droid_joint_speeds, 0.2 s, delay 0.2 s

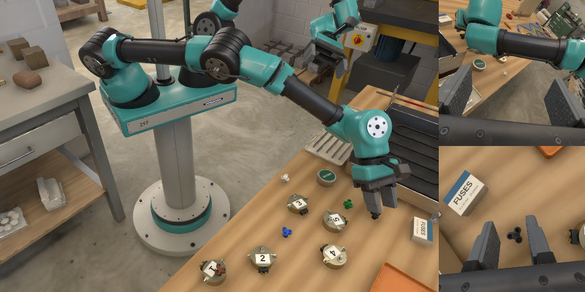R joints -30 83 48 -65 45 -98, 858 176 853, 61 -13 -78, -21 -98 1, 36. L joints 26 16 123 93 55 53, 510 293 1043, 73 -66 -20, -56 -73 39, 94. Camera 1074 -411 1444, -66 40 -64, 52 85 0

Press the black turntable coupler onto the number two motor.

[0.01, 0.10, -0.10, -0.01, 0.01, 0.03, 0.62, 0.00, 0.00, 0.00, 0.00, 0.00, 0.00, 0.00]
